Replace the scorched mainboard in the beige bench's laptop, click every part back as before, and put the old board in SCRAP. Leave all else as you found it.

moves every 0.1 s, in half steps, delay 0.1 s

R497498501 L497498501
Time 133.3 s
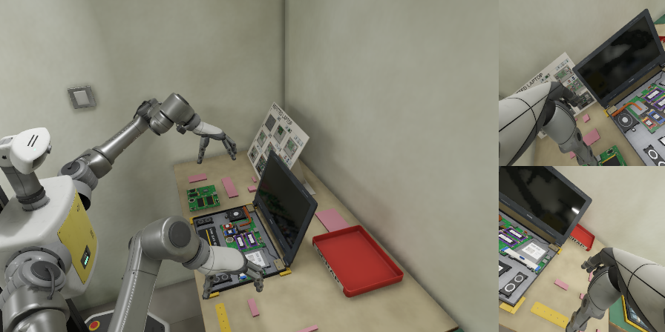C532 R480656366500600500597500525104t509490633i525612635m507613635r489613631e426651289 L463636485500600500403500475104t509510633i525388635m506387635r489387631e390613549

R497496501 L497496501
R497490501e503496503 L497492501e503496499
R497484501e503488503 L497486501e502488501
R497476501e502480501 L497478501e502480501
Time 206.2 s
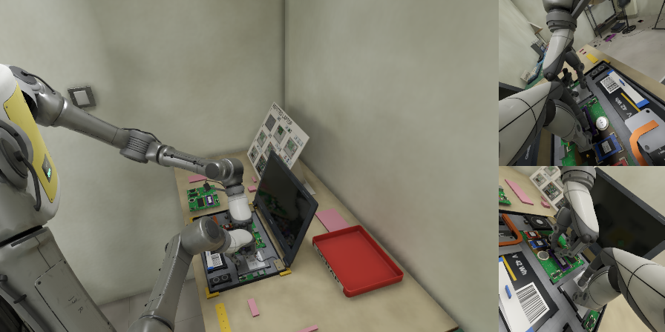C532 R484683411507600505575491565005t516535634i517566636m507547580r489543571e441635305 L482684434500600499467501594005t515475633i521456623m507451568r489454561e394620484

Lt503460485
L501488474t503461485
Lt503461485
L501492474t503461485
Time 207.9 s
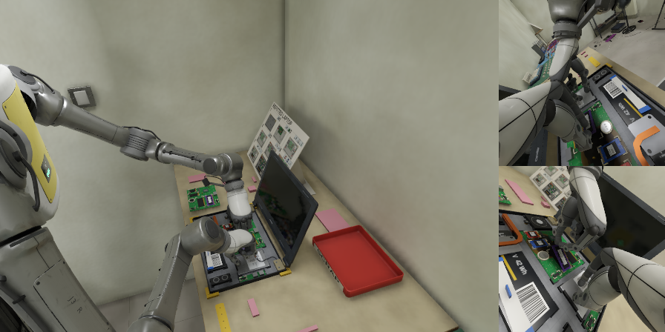C532 R484683411507600505575491565005t516535634i517566636m507547580r489543571e441635305 L482679434501600500467501595003t515473632i521456623m507451568r489454561e394618486

Lt503463487
Lt503463487
Lt503463487
Lt503463487
Lt503463487
Lt503463487
Lt503463487
Lt503463487
Lt503463487
Lt503463487
Rt500500501 Lt503463487
Lt503463487
Lt503463487
Rt500500499 Lt503463487
Lt503463487
Lt503463487
Rt500499500 Lt503463487
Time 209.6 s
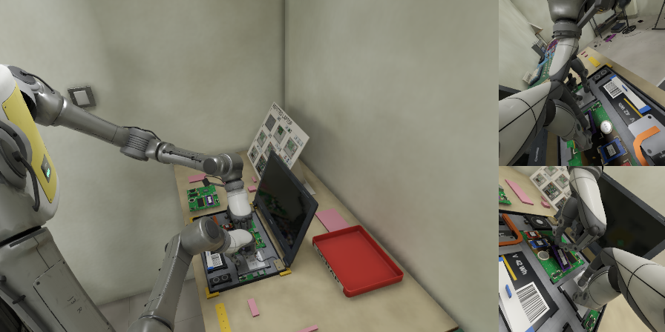C532 R484683411507600505575491565005t516535634i517566636m507547580r489543571e441635305 L482679434501600500467501594003t515473632i521456623m507451568r489454561e394618486

Lt503463487
Lt503463487
Lt503463487
Lt503463487
Lt503463487
Lt503463487
Lt503463487
Lt503463487
Rt500500501 Lt503463487
Lt503463487
Lt503463487
Lt503463487
Rt500499500 Lt503463487
Lt503463487
Lt503463487
Lt503463487
Lt503463487
Rt500499500 Lt503463487
Lt503463487
Lt503463487
Lt503463487
Rt500499500 Lt503463487
Lt503463487
Lt503463487
Lt503463487
Rt500499500 Lt502467489i499497502r499499499
Lt501474493i499491505m500500499
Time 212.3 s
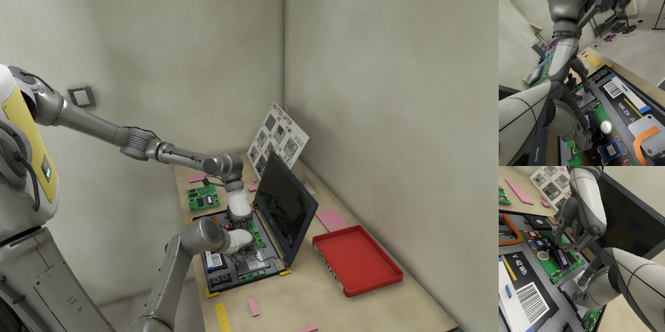C532 R484683411507600505575491565005t516535634i517566636m507547580r489543571e441635305 L482679434501600500467501594003t515473632i521456623m507451568r489454561e394618486

Lt500482496i498485507
Lt500489499i498482507
L499502482t499491499i498485505
L500506487t500491499i499489503m500500501
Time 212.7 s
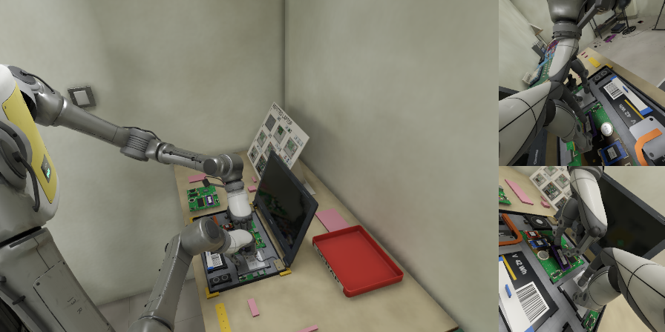C532 R484683410507600505575491565005t516535634i517566636m507547580r489543571e441635305 L482680432501600499468501595018t514479634i519438632m507451567r488453560e395619485

L500508491t500491498i499493501
L499508493t500491498i499495501
L498508495t500492499i499496501
L497510497t500492499i500497501
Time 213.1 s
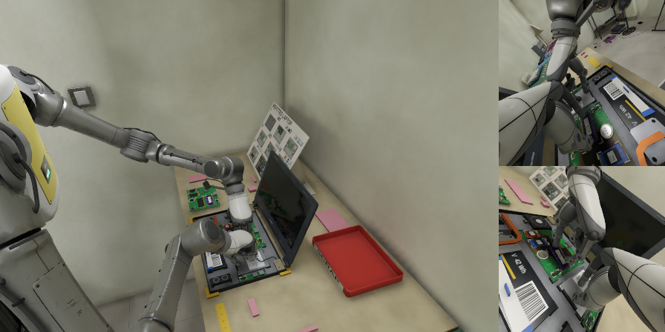C532 R484683410507600505575491565005t516535634i517566636m507547580r489543571e441635305 L482681432501600498468502595025t513481634i518429634m507451568r488453560e395619484

L497508497t500493499i500498500
L498504495t500493499i500498500
L498500495500500500500t500494499
Lt500494499
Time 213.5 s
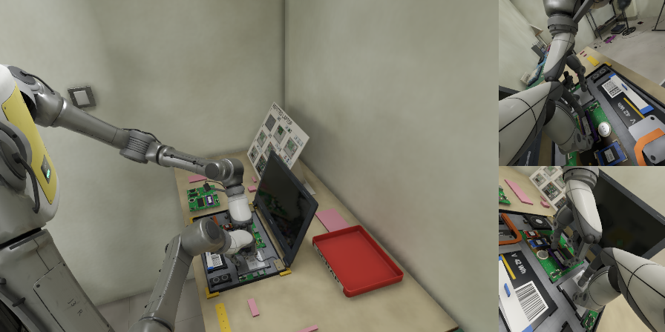C532 R484683410507600505575491565005t516535634i517566636m507547580r489543571e441635305 L482683432501600498468502595027t513481634i517426634m507451568r488453560e394620484

Rt500500501 Lt500494499i500499500
Lt500494499r500501501
Lt500497500i500496501m500501503r501502503
Lt499501500i499491501m500502508r501503507
Rt500500499 Lt499504500i499488501m500499508r500500508
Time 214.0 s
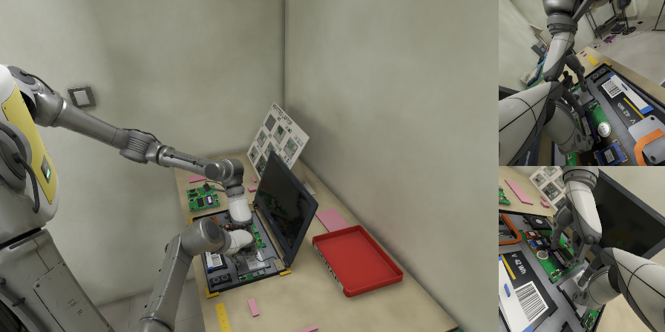C532 R484683410507600505575491565005t516535635i517566636m507547580r489543571e441635305 L482683432501600498468502595028t513482634i517423635m507452570r489455562e394620484

Lm500500507r500501506
Lm500500506r500501505
hold
hold
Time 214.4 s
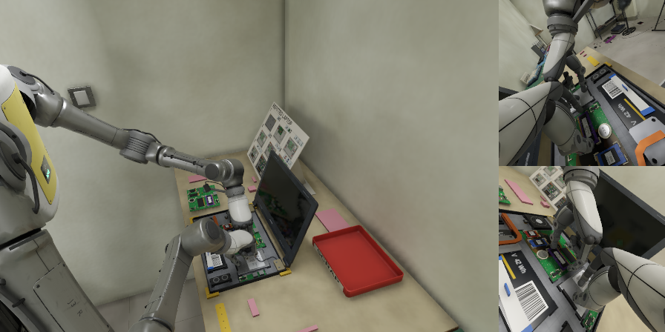C532 R484683410507600505575491565005t516535634i517566636m507547580r489543571e441635305 L482683431501600498468502595037t513486634i516413635m507453579r489456570e394620483

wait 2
L497496501
L497492501
L498490504
Rt500500501 L497488505
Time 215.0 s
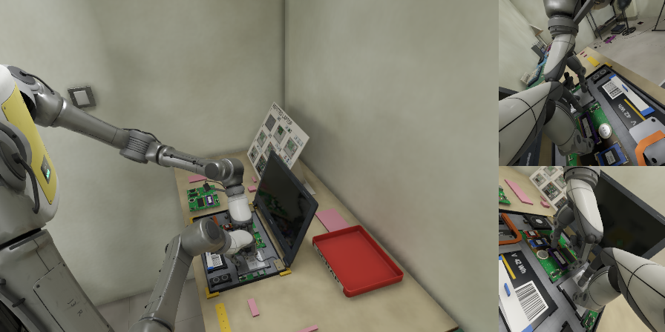C532 R484683410507600505575491565005t516535634i517566636m507547580r489543571e441635305 L482682431501600498468502595037t513486634i516413635m507453580r489457571e394619484

L497488503500498500500
L497492501
L497496501
hold
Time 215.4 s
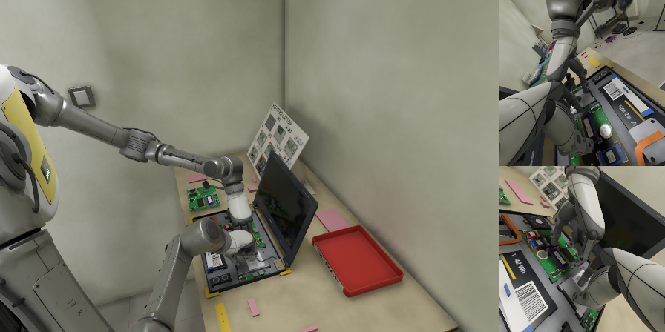C532 R484683410507600505575491565005t516536635i517566636m507547580r489543571e441635305 L482681432501600498467502594037t513486634i516413635m507453580r489457571e394619485

hold
hold
Rt500499500
L495498502
Rt500499499
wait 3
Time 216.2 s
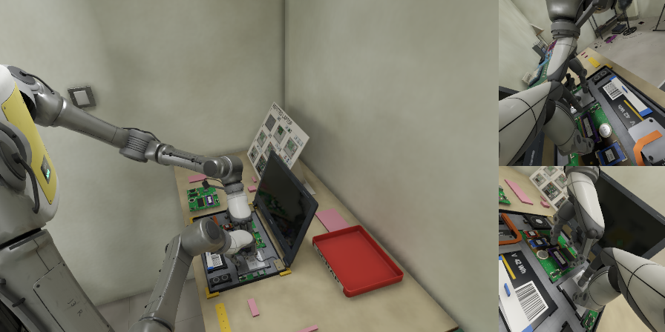C532 R484683410507600505575491565005t516535634i517566636m507547580r489543571e441635305 L481681432501600498467502594037t513486634i516413635m507453580r489457571e394619485

hold
L497504501
Rt500500501 L498512499
L498516499
L498516499
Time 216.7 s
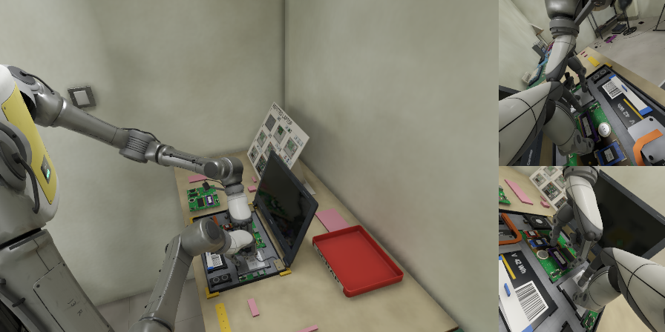C532 R484683410507600505575491565005t516535634i517566636m507547580r489543571e441635305 L481683432501600498467502594037t513486634i516413635m507453580r489457571e394619485

hold
L498502499
L498500499
hold
Lt500497500i500502500
Lt501494500i500505500
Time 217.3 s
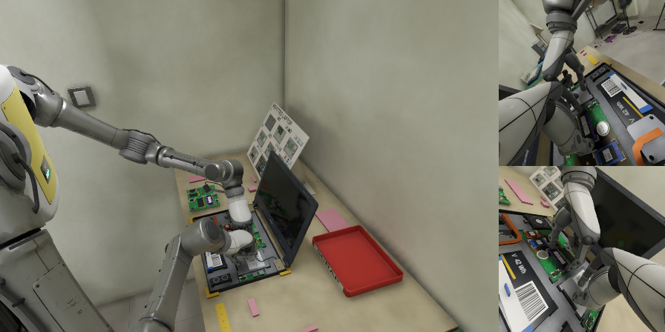C532 R484683410507600505575491565005t516536634i517566636m507547580r489543571e441635305 L482684432501600498467502594037t513486634i516414635m507453580r489457571e394620484

Lt501495500
Lt501496500i500505500
Li500505500
Li500505500
L497500501502500501500i500505500
Li500501500
Rt500499500 Lt501496500
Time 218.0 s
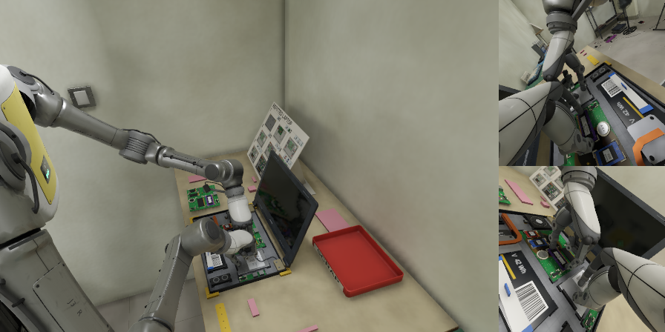C532 R484683410507600505575491565005t516536634i517566636m507547580r489543571e441635305 L482684432500600499467501594033t513485634i516417636m507453580r489457571e394620484

Lt501496500
Lt501496500
Lt501496500
Lt501496500
Lt501496500
Li501506499m500500499
Rt500499500 Lt500493499i501509499m500500497r500500498
Lt500493499r500500497
Lt500492499i501510499m500500496r500500497
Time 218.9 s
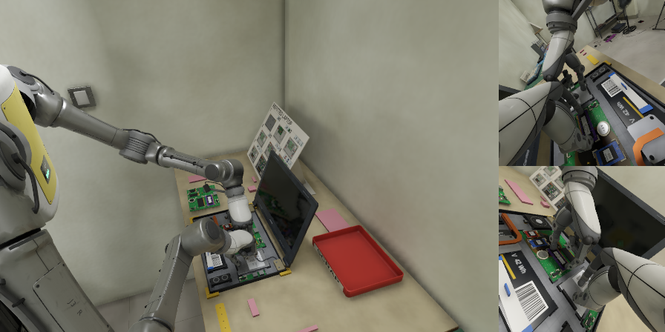C532 R484683410507600505575491565005t516535634i517566636m507547580r489543571e441635305 L482684432500600499467501594030t513481634i516417636m507453578r489456570e394620484

Lt500490499i501511499m500500497r500500497
Lt500489498i501512498m500500497r500499497
Lt501488498i502513498m500500497
Lt501486498i502514498m500500497r500499498
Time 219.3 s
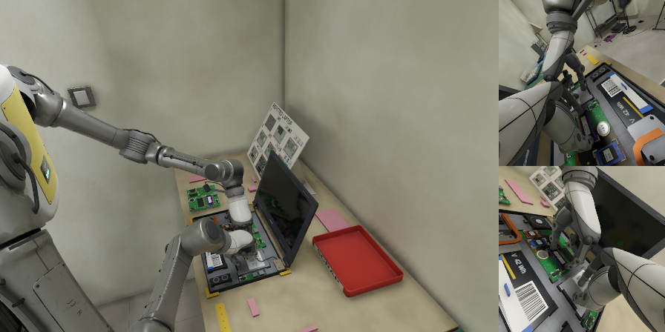C532 R484683410507600505575491565005t516535634i517566636m507547580r489543571e441635305 L482684432500600499467501594030t513481634i516418636m507453575r489456566e394620484

Lt501485498i502516497r500499498
L496496500t501484498i501517497m500500498r500499498
L496488500t501483497i501518496r500499498
L498480499t501482496i501519496m500499498r500500498
